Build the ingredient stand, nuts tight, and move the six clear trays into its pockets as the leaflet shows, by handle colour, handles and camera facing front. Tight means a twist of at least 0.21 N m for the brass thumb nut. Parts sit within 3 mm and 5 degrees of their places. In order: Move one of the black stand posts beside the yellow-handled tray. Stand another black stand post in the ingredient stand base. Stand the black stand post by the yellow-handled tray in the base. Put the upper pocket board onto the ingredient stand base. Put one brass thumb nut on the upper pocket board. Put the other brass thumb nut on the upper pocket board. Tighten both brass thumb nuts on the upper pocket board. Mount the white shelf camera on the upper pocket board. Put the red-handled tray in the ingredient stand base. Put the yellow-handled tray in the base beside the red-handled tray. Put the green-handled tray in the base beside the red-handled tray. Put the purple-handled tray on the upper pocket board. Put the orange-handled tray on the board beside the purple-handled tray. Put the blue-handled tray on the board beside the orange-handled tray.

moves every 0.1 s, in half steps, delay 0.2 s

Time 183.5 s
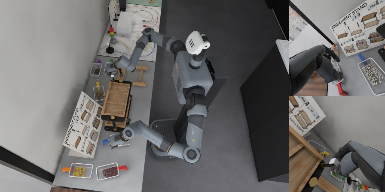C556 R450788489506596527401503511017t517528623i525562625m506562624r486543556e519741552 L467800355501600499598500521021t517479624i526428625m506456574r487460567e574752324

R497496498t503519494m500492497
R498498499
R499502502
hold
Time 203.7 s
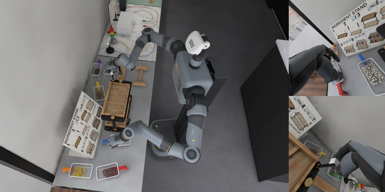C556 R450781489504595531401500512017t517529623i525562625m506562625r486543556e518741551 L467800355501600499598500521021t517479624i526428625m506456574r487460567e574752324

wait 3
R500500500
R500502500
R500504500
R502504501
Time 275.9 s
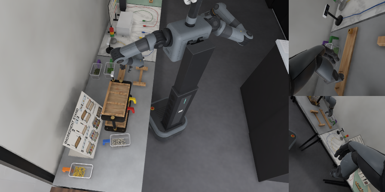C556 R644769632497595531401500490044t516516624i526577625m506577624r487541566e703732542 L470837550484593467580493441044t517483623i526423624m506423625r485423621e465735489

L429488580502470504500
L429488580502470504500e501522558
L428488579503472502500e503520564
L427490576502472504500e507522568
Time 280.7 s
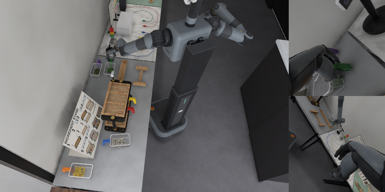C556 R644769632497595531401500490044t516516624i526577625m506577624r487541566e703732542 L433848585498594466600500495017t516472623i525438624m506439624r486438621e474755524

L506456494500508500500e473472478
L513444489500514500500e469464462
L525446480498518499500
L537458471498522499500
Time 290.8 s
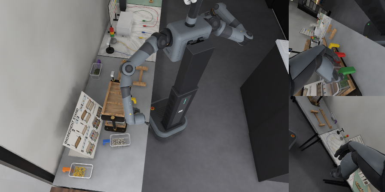C556 R644769631497595531401500490044t516516624i526577625m506577624r487541566e703732542 L495830422462592502488497401044t517483624i526424625m506423625r485423621e481729456

L543462586
L539476598
L536486603
L530494605
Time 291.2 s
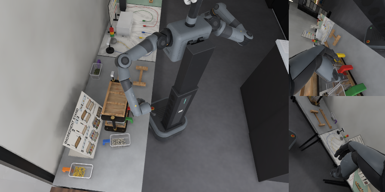C556 R644769632497595531401500490044t516516624i526577625m506577624r487541566e703732542 L504821440461592502488497401044t517483624i526424625m506423625r485423621e474717462

L527500607
L524504608501498498500
L521508609501494498500
L517510608503492499500
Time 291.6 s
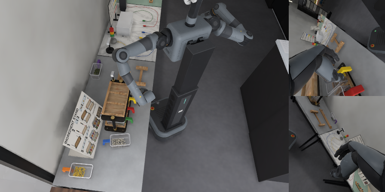C556 R644769632497595531401500490044t516516624i526577625m506577624r487541566e703732542 L510821463462592501489497401044t517483624i526424625m506423625r485423621e471711466

L512512608503488499500
L510514607501486498500
L505516609502484501500
L499518610502482501500e494542515
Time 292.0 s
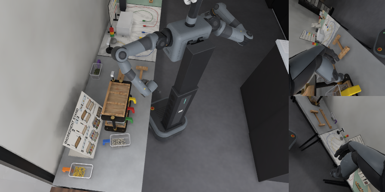C556 R644769632497595531401500490044t516516624i526577625m506577624r487541566e703732542 L513823487462593499498498400044t517483624i526424625m506423625r485423621e470713468

L494520607501480498500e493546521
L484522606501476498500
L473524604502474501500
L461524600502470501500
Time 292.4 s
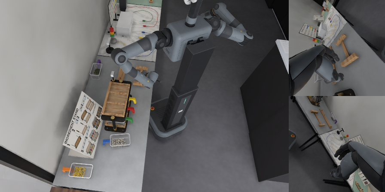C556 R644769632497595531401500490044t516516624i526577625m506577624r487541566e703732542 L511828510463593493514498401044t517483624i526424625m506423625r485423621e469722471

L451524594503468499500
L440524585501466498500
L429522577500462500500e492526534
L419520569502462501500e492520539
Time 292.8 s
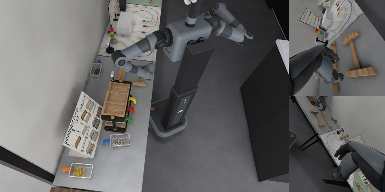C556 R644769632497595531401500490044t516516624i526577625m506577624r487541566e703732542 L501834531467593485537498407044t517483624i526423625m506423625r485423621e468731477

L416518563502462501500
L411516555502462501500
L408514549502464501500
L403510546502464501500
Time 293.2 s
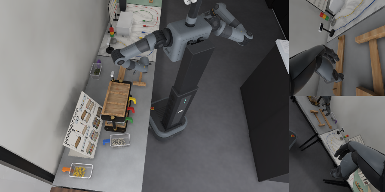C556 R644769632497595531401500490044t516516624i526577625m506577624r487541566e703732542 L480839545473593475565499424044t517483624i526423625m506423625r485423621e466735484

L400506547502462501500
L400504547500464500500e492504534
L400500547500466500500e493504537
L400494547502466501500e495506536
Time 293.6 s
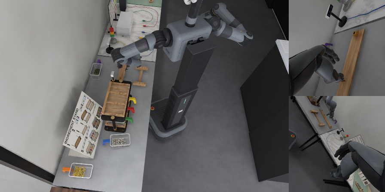C556 R644769632497595531401500490044t516516624i526577625m506577624r487541566e703732542 L461840554480593470581499442044t517483624i526423625m506423625r485423621e465736491

L402492548502468501500e496510539
L404490551502470501500e498514545
L405486554502470501500
L407482555502472501500
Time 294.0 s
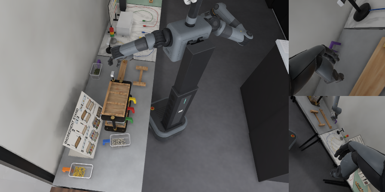C556 R644769631497595531401500490044t516516624i526577625m506577624r487541566e703732542 L437839566489594466594499467044t517483624i526423625m506423625r485423621e464738500

L407482555501474503500
L408482556499476502500
L411484555500480500500
L420488551502488501500
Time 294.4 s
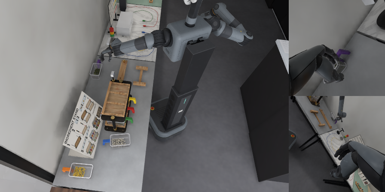C556 R644769632497595531401500490044t516516624i526577625m506577624r487541566e703732542 L419836577495593465599499484044t517483624i526423625m506423625r485423621e465743514

L432494542501494503500
L454504524
L476510509
L490508501
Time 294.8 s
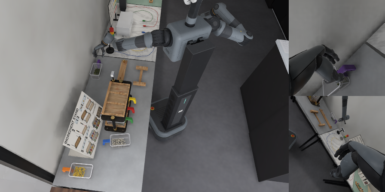C556 R644769632497595531401500490044t516516624i526577625m506577624r487541566e703732542 L404834586498594465600499491044t517483624i526423625m506423625r485423621e471747530

hold
hold
hold
L499508497
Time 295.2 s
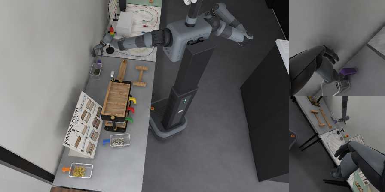C556 R644769631497595531401500490044t516516624i526577625m506577624r487541566e703732542 L403835586497594465600500491044t517483624i526423625m506423625r485423621e472748531

L501516494
L502528488
L500538484
L500542484
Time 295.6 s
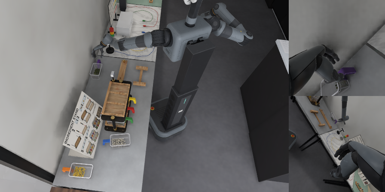C556 R644769632497595531401500490044t516516624i526577625m506577624r487541566e703732542 L403839585497594465600500491044t517483624i526423625m506423625r485423621e473750532

L499540486
L500530488
L499520493
hold
